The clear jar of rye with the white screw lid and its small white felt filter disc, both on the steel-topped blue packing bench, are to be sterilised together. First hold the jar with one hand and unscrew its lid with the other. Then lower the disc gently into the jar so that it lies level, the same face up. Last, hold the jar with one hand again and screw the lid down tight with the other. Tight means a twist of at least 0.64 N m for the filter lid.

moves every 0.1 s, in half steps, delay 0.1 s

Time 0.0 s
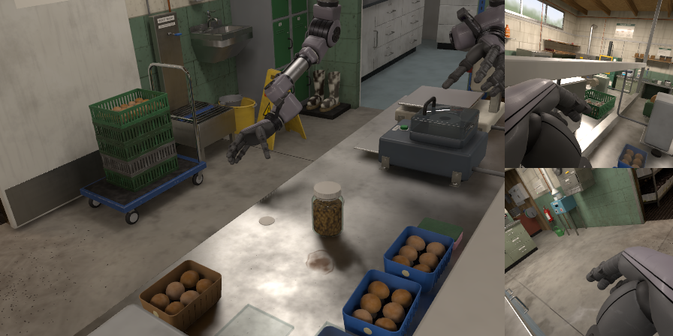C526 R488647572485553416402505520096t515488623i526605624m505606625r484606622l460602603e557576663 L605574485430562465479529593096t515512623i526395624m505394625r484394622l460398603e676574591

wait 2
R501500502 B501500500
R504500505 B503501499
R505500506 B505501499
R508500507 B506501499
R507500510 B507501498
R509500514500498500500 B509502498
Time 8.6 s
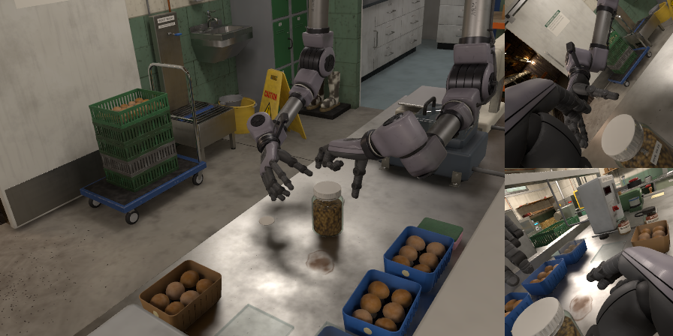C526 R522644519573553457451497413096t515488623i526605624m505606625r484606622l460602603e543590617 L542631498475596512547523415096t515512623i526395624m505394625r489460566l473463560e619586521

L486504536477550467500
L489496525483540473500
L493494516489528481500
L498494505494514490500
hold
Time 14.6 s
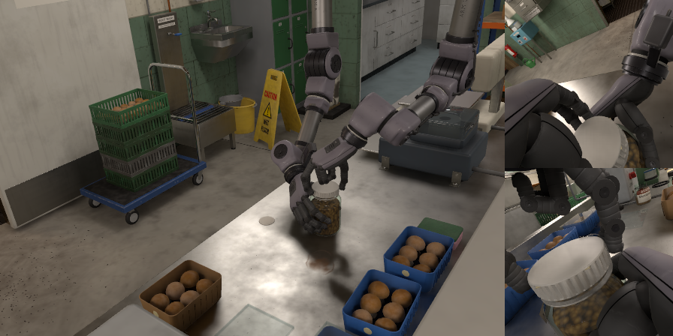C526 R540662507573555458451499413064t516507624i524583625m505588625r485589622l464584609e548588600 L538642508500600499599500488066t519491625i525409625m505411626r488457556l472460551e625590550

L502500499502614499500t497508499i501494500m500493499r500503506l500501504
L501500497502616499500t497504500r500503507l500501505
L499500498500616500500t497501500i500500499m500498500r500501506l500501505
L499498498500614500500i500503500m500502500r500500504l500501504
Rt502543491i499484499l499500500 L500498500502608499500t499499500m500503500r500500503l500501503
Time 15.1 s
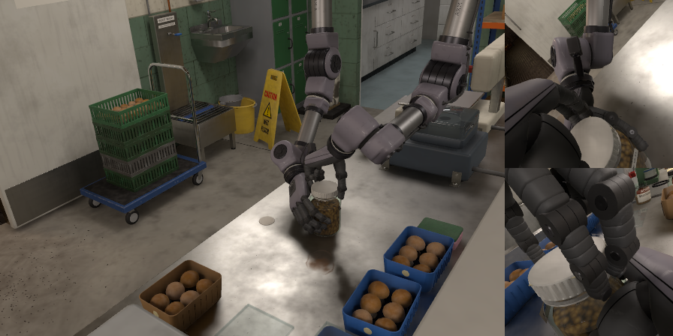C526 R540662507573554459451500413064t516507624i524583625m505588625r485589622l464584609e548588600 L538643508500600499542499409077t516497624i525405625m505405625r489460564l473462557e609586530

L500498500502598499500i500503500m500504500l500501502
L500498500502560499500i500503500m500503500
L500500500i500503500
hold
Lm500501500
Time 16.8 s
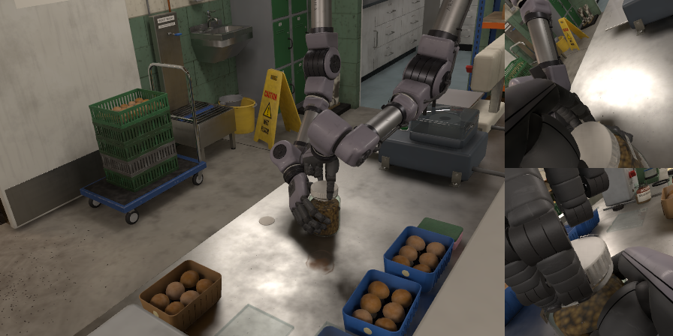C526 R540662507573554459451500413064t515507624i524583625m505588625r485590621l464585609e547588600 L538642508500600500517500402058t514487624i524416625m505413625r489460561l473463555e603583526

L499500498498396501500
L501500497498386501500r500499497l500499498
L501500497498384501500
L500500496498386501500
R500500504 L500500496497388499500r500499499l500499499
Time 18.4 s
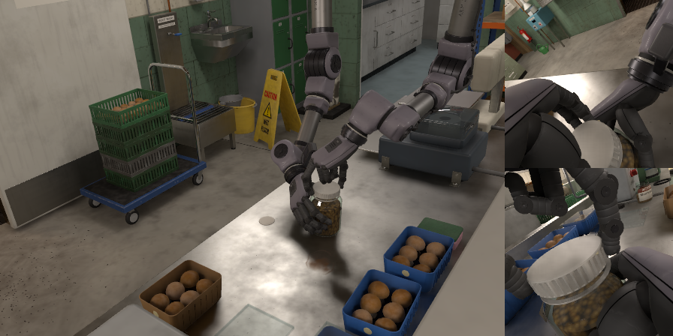C526 R540662506573555460451501413064t516507624i524584625m505588625r485589621l464584609e548588600 L538642508499600501599501513062t518489625i524413625m505411626r488457556l472460551e626589556

Ri500483499r500492500l500499500 L502502499499518498500t499500500i500501500m500499500
Ri500483499r500492500l500498501 L502502496499534498500t499502500i500499500m500497500
Ri500483499r500492500 L501502497499566498500t498507499i500496500m500493500r500501503l500501502
Ri500484499r500492500 L502502499499596498500t498510499i501494500r500501505l500502505
Ri500484499r500492500l500499500 L500500500500612500500t499506500i500495500m500497500r500501505l501502506
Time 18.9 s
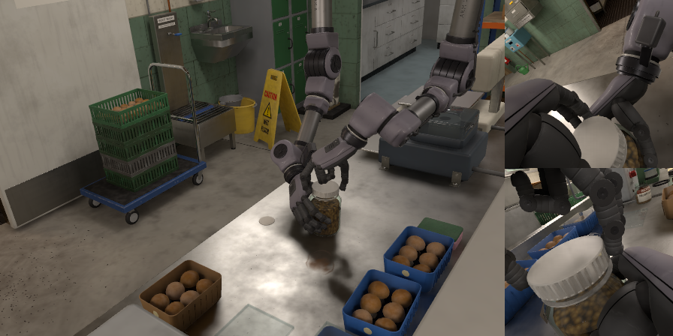C526 R540662507573555459451500413063t515507624i524584625m505588625r485590621l464585610e548588600 L538642508500600500597500477072t516494624i525408625m505406625r488458557l472461552e623590545

Ri500484499r500492500 L500500500502614499500t499501500i500498500m500501500r500501506l500501505
Ri500484499r500492500 L499500498502616499500i500502500m500502500r500501505l500500503
Ri500484499r500492500l500498500 L499500498502616499500i500504500m500503500r500501504l500500502
Ri500484499r500492500l500498500 L500498500502608499500i500504500m500503500
Ri500484499r500492500l500498500 L501498502502596499500i500503500m500503500
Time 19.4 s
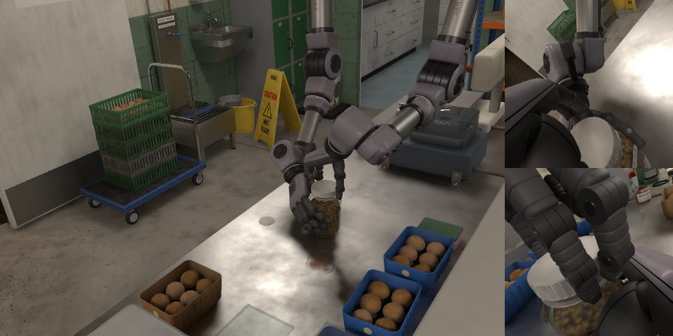C526 R540662507573554459451500413063t515507624i524583625m505588625r485590621l464585609e548588600 L538642507500600499532499405075t515497624i525408625m505407625r489460565l473462559e604584527

Ri500484499r500492500l500499500 L499498503502560499500i500502500m500503500r500500501
Ri500484499r500492500 L500498500502524499500
Ri500484499r500492500l499499500
Ri500484500r500492500l499499500
Ri500484500r500492500l499499500 Lt500497500i500503500m500502500
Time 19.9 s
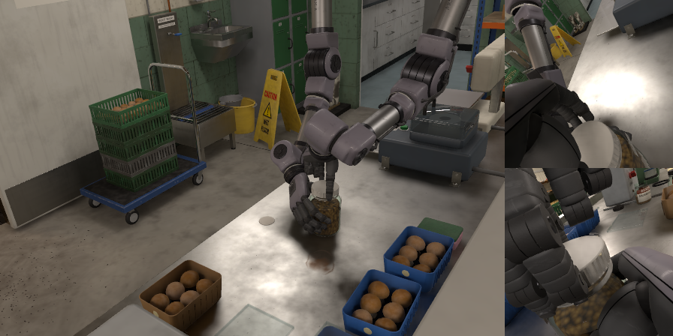C526 R540662507573554459451500413064t515507624i524584625m505588625r485590621l464585609e548588600 L538642508500600500497500400071t515496624i524411625m505410625r489460566l473462559e598581524

Ri500484499r499492500l499500500 Lt500494500i499506500m500505500
Ri500483499r499492500 Lt500491500i499509500m500508500
Ri500483499r499492500 Lt500489500i499506500m500499500
Rt504543491i500484499r499492500l500499501 Lt500499500i500499500m500498500
Ri500484499r499492500 Lt501485499i499508500m500509499r500500499l500500499
Ri500484499r499492500l500497501 Lt502469494i499518498m500518497r500500497l500500498
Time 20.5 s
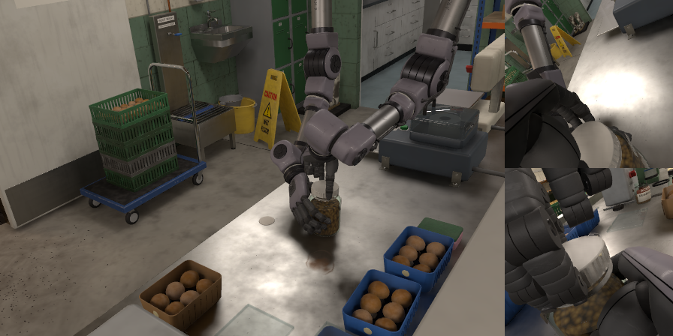C526 R540662507573554459451500413063t515507624i524584625m505588625r485590621l464586609e548588600 L538642508500600500497500400061t515489624i524414625m505411626r489460566l473462559e598581524

Ri500484499r499492500 Lt504456488i498526497m500524495l500500497
Ri500484499r499492500l500499500 L500500500500494500500r500500497
Ri500484499r499492500 L500500500498470501500t504456487i498525496m500524495r500500497l500500498
Ri500484499r499492500l500499500 L500500500498442501500l500500498
Ri500484499r499492500l500498500 L500500500500414500500m500524494r500500497l500500498
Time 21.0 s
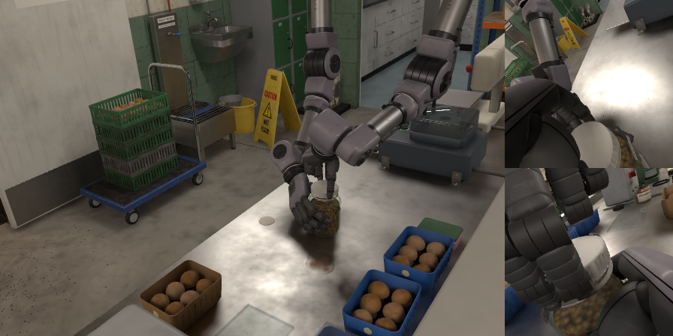C526 R540662507573554459451500413063t515508624i524584625m505588625r485590621l464585609e547588600 L538642508500600500517500401058t514487624i524416625m505413625r489460561l473462555e603583526

Ri500484499r499492500l500498500 L499500498500394500500
Ri500484499r499492500l500498500 L498500497498388501500i498525496r500499497l500499498
Ri500483499r499492500l499499500 L500500496497386499500
Ri500483500r499492500l499500500 L500500496497384499500
Ri500483500r499492500l499500500 L500500496497388499500r500499498l500499498
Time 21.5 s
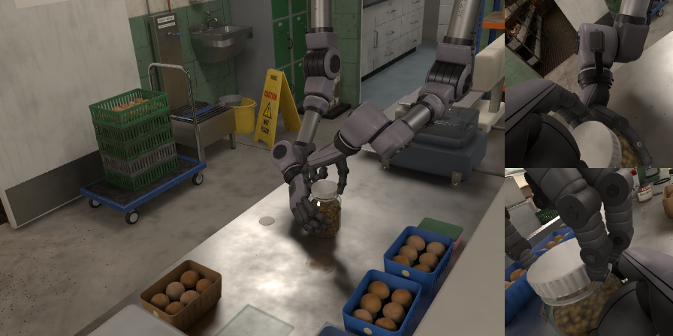C526 R540662506574554460451501413064t516508624i524584625m505588625r485589621l464585609e547588599 L538642508501600501592500460058t515487624i524416625m505413625r488459558l473461553e622590543

Ri500483499r499492500l499500500 L500500496496402500500
Rt501542491i500482499r499493500l500499500 L502500495496422500500
Ri500482499r499493500 L503498494497454499500
Ri500483499r499492500 L502494495497482499500
Ri501483499r499492500l500500501
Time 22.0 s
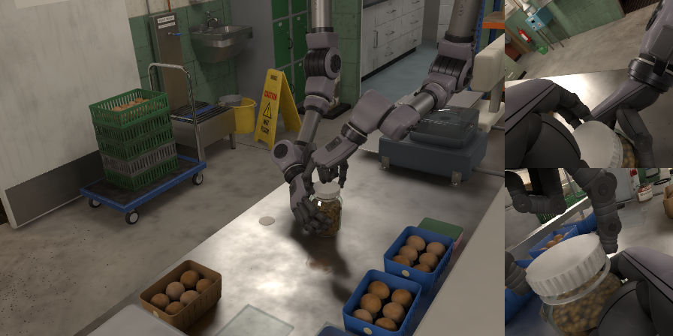C526 R540662506573555460451501413064t516508624i524584625m505588625r485589621l464585609e548588600 L538641508499600501599500516058t516487624i524416625m505413625r488458556l472461551e626589557

Ri501483499r499492500
Ri501483499r499492500l500498501
Ri501483500r499493500l500499500
Rt500533495i500487500m500491499r499494500 L502496496
Rt500511500i500496500m500497500r500498500 L505480493
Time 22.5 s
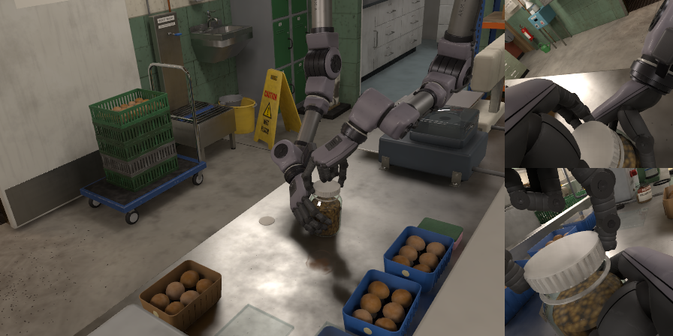C526 R540662506573555460451500413064t516507624i524585625m505588625r485589621l464585610e548588600 L538640508499600501599500516058t516487624i524416625m505413625r488458556l472461551e626589557

Rt500499500i500499500m500501500r500501500 L511462487
Ri500500499l500502500 L536462466
Rt500501500i500501500m500501500r500501500 L560474448
Rt500501500i500501500m500501500r500501500 L577486433
Rt500499500i500503500m500503500r500503500l500502500 L575492434
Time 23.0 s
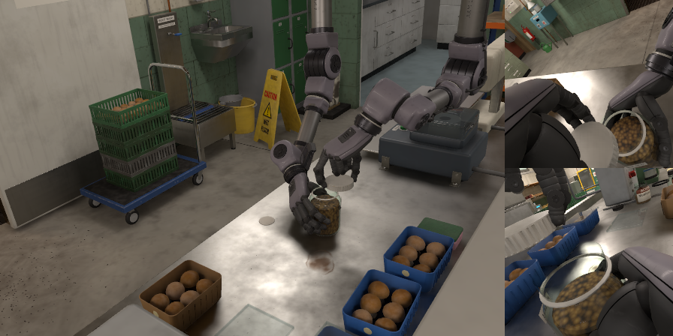C526 R540662507573554459451500413069t516504624i524586625m505590625r485591621l464587610e548588600 L549633498500600500599500516058t514487624i524416625m505413625r488458556l472461551e637590547

Rt500495500i501507500m500506500r499506500l499506498 L558498449
R497498502t500491500i501511500m500509500r499509500l498508497 L539500467
R483488510t500489500i501511500m500510500r499509500l498508497 L518500483
R467478519501500502500t499491500i501510500m500511500r499507500l498507497 L507500496
R451468528504498507500t500493499i501508500m500507500r499506500l498508496
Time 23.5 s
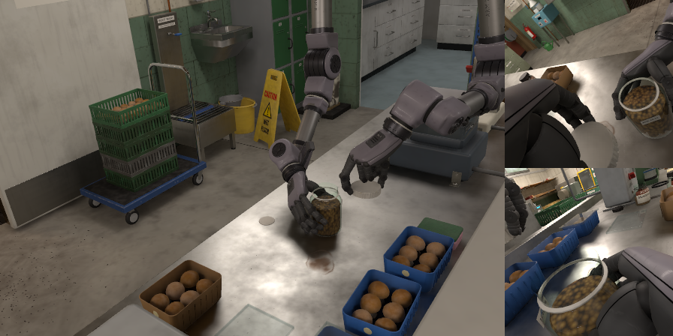C526 R537660508573555459451500413095t515492624i525601625m505603625r484602622l461597606e547589603 L558633490500600500599500516058t514488624i524416625m505413625r488458556l472461551e647588537

R446462530505496513500t500496499
R449464527507494521500
R457470522510492529500
R462476519512490533500
R460480518511488533500
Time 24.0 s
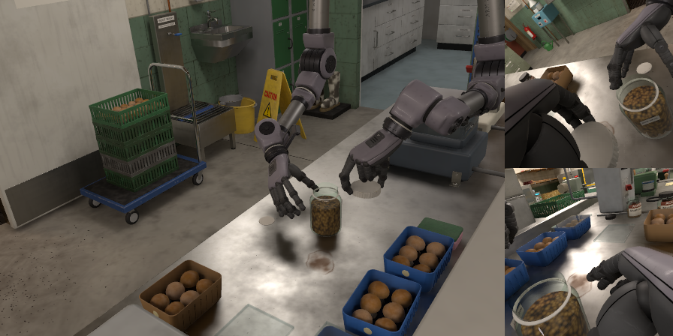C526 R524652515562572468456497410096t515488623i526606624m505606625r484606622l460602603e545590613 L558633490500600500599500516058t514488624i524416625m505413625r488458556l472461551e647588537

R459484516512490530500
R457486517511490533500 Lt506456487m500524495r500499500l500499500
R460492518511490533500
R459496516511490533500
R458498515512490533500
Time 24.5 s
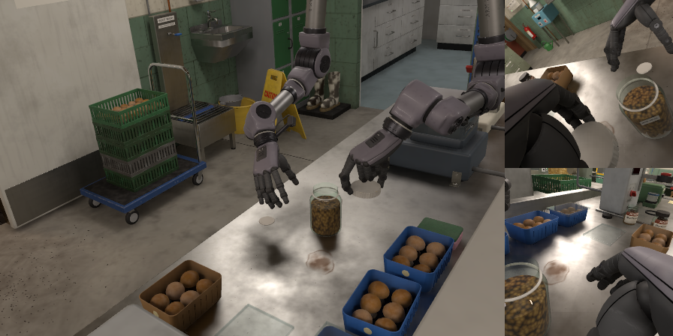C526 R512650521540590482466496406096t515488623i526606624m505606625r484606622l460602603e541590618 L558633490500600500599500516058t515488625i524416625m505413625r488457556l472460551e647588537

R458502515513490532500
R459508514513490532500
R461516513512490533500
R469526511511488533500
R480536509511490533500
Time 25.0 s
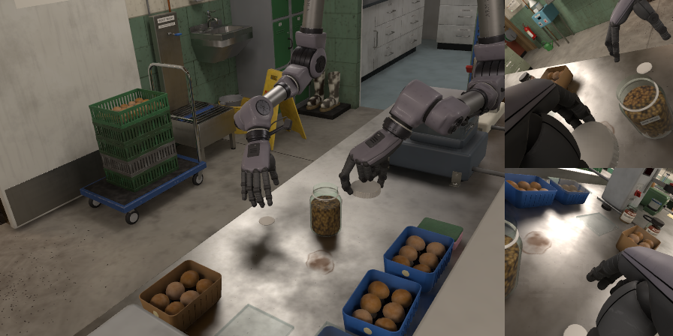C526 R501653525514599495476498403096t515488623i526606624m505606625r484606622l460602603e539590618 L558633490500600500599500516058t515488625i524416625m505413625r488457556l472460551e647588537

R492534502509492525500
R500524500506494515500
R500512500503498510500
hold
hold
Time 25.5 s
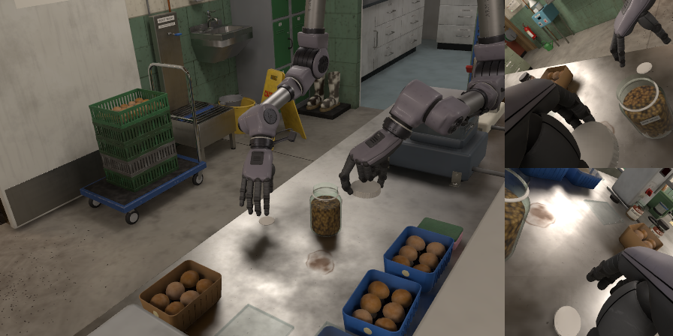C526 R500659526500600500480500402096t515488623i526606624m505606625r484606622l460602603e541590616 L558633490500600500599500516058t515488625i524416625m505413625r488457556l472460551e647588537

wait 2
Rm500499500
Rm500485500r501492501l500498501
Rm500453485r503463496l504480506
Ri500499500m500446465r505438471l511449497
Rm500460454r504448451l512440470
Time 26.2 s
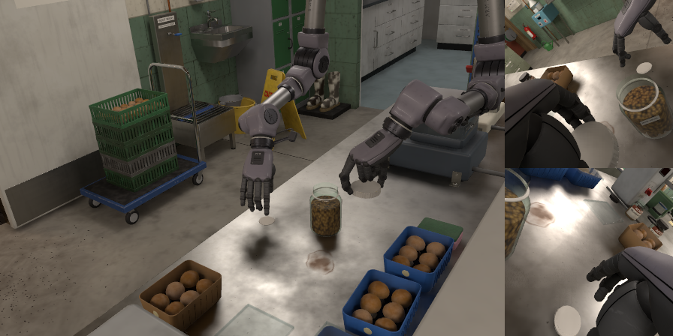C526 R500659526500600500480500402080t515488623i526605624m505560609r487565615l466577609e541590616 L558633490500600500599500516058t515488625i524416625m505413625r488457556l472460551e647588537

Rm500483465r501474451l507461452
Rl502487464
Rr500500491
Rr500500498l500500495
hold
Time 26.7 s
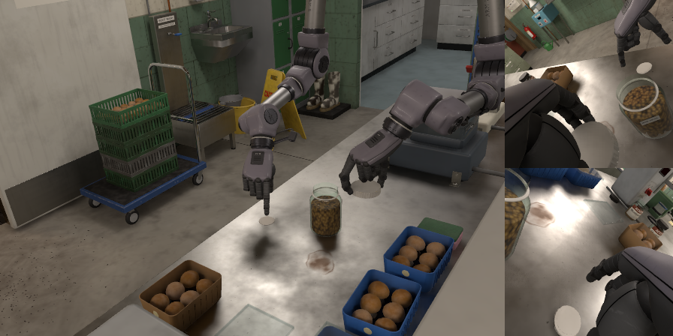C526 R500659526500600500480500402071t515488623i526604624m505543575r489540567l473537562e541590616 L558633490500600500599500516058t515488625i524416625m505413625r488457556l472460551e647588537

hold
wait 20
R501502497t500503501i500499501
R500512496t500509501i499492501
R498524492t500512501i499488501
R498534488t500512500i499487500
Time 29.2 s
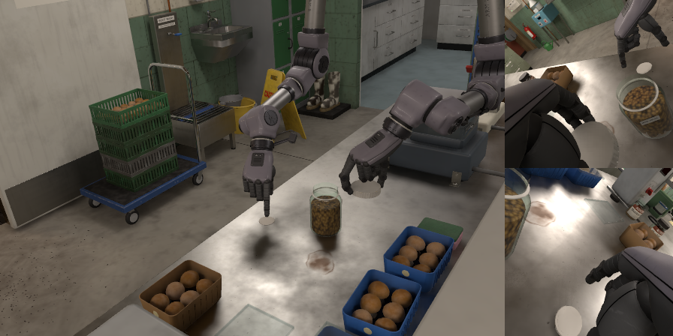C526 R499661525500600500480500402059t515496624i525596626m505543575r489540566l473537560e540590615 L558633490500600500599500516058t515488625i524416625m505413625r488457556l472460551e647588537

R498540485t500511495i499490495
R500536488t500511491i499490491
R499530494t500509490i500495493
R498522497t500504493i500496493
R498518497t500503496i500498497
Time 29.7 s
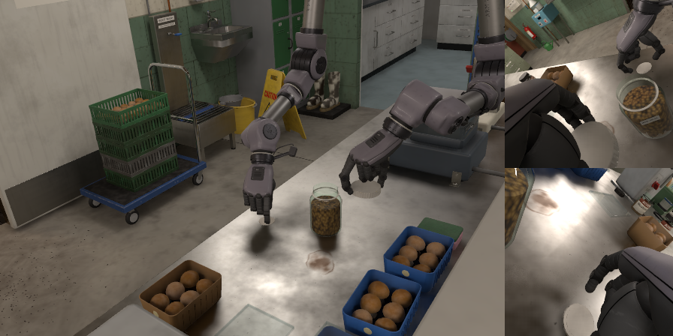C526 R499670522500600500480500402036t516512614i524582617m505543575r489540566l473537560e538589610 L558633490500600500599500516058t515488625i524416625m505413625r488457556l472460551e647588537

R499514498t500507500i499491498m500500498r500501498l500501499
R500516500t500501498i500499498m500501500r500501500l500501500
R500516500t500504499i500496499m500500499r500500499l500500499
R500514500t500511497i499490497m500500498r500500498l500500498
R500510500t500499500i500500499m500500501r500499500l500499500
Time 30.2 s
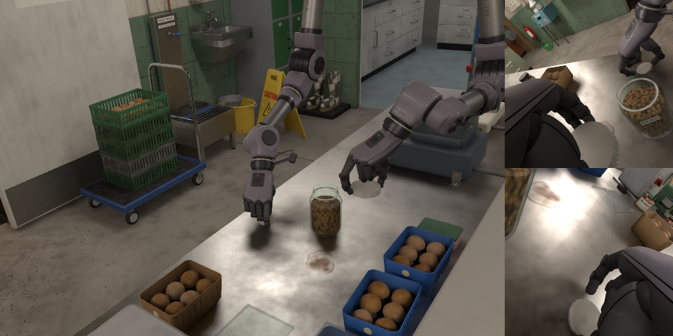C526 R499674522500600500480500402025t516519611i523574613m505544573r489540565l473538559e536589607 L558633490500600500599500516058t515488625i524416625m505413625r488457556l472460551e647588537

R501510502t500504499i500496498m500500499r500500499l500500499
Rt500492499i501508499m500500502r500500502l500500501
Rt500492500i501509500m500500501 L500500500
Rt500491500i501510500
Rt500493501
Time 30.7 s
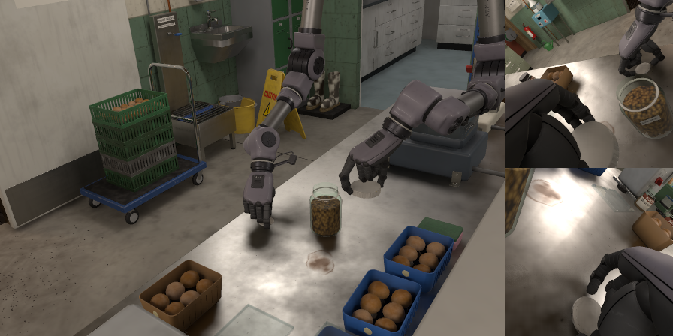C526 R499674522500600500480500402032t516514610i524579611m505544574r489540566l473537559e536589607 L558633490500600500599500516058t515488625i524416625m505413625r488457556l472460551e647588537

Rt499499499i500500499 Lt504457487m500523496
Rt499506499i499493499
Rt500510499i499489499
Rt500513500i499487500
Rt500512500i499489500
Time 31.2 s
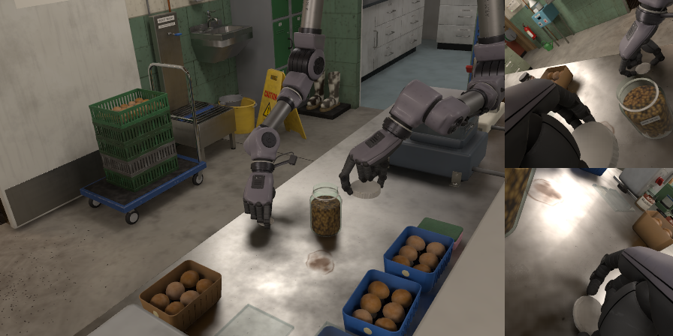C526 R499675522500600500480500402023t515520609i523572610m505544574r489540566l473537559e536589607 L558633490500600500599500516058t515488624i524416625m505413626r488457556l472460551e647588537

Rt500503500i500499500
Rt501502498i500497498m500500498r500500498l500500499
Rt501503498i500496497m500500497r500500497l500500497
R501502502t501504498i500494498m500500497r500500497
R501494502i500495499m500500497r500500497l500500498
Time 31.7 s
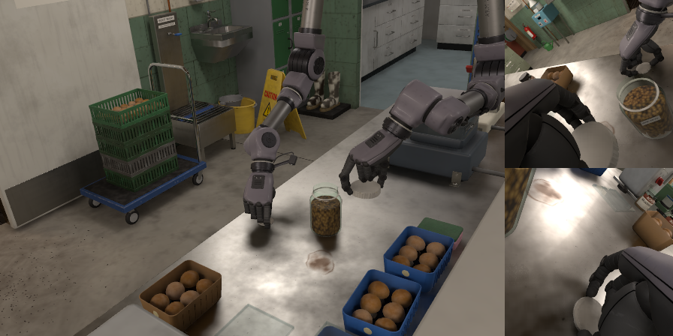C526 R499675522500600500480500402023t515520608i523572609m505544572r489540563l473537557e536589607 L558633490500600500599500516058t515488624i524416625m505413626r488457556l472460551e647588537

R501480502501500497500m500500497r500500497l500500498
R503448498499500489500
R510422494498500480500m500500497r500500497l500500498
R524414489499500470500
R536418487499500466500m500500497r500501498l500501498
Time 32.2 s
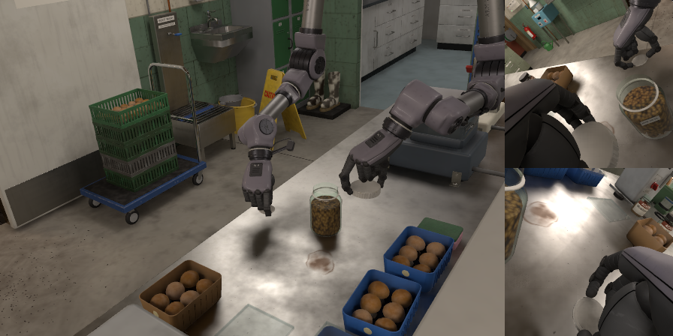C526 R502661521512599499480502402023t515520608i523572610m505544567r489540559l473537554e537589611 L558633490500600500599500516058t515488624i524416625m505413626r488457556l472460551e647588537

R543420483498500464500
R546424483497500463500
R548426480499500462500t501504499m500501499r500501499l500501499
R553430479500500463500
R562448476498500464500
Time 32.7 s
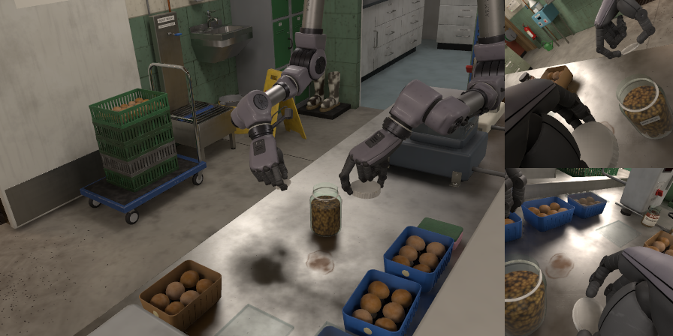C526 R515641516543590498481507402023t515520608i523572610m505544565r488542558l473539552e538589609 L558633490500600500599500516058t515488624i524416625m505413626r488457556l472460551e647588537

R572466473497500463500
R580488471498502464500
R578500472499502466500
R565508477499500473500
R544506484498500480500
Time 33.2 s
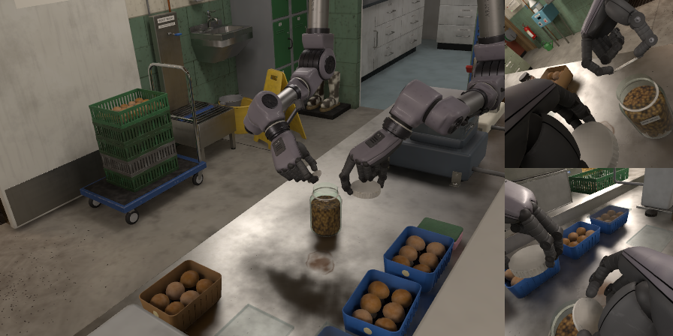C526 R535637509568574496483511402023t515520608i523572610m505545565r488542557l472539552e545589603 L558633490500600500599500516058t515488624i524416625m505413626r488457556l472460551e647588537

R518502492
R506502499501500497500
hold
hold
R498506501
R496512500
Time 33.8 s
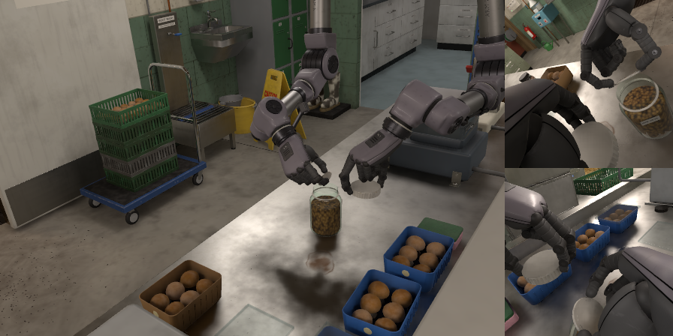C526 R538637508571571496483511402023t515520608i523572610m505545565r488542557l472539552e546589602 L558633490500600500599500516058t515488624i524416625m505413626r488457556l472460551e647588537

R496518500
R498522501
R500522500
R500520500 Lt506457487
R500516500
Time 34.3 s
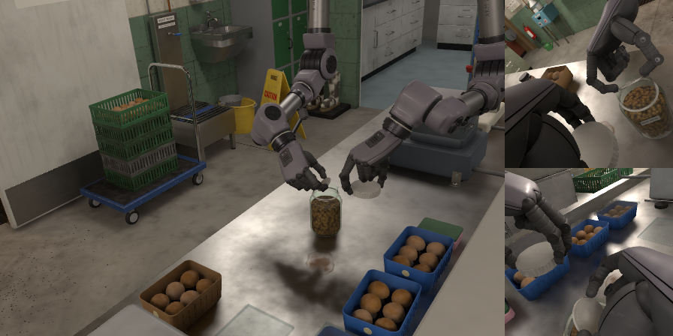C526 R538642508571571496483511402023t515520608i523572610m505545565r488542557l472539552e544588601 L558633490500600500599500516058t515488624i524416625m505413626r488457556l472460551e647588537

R500512500
hold
hold
Rt501504500
hold
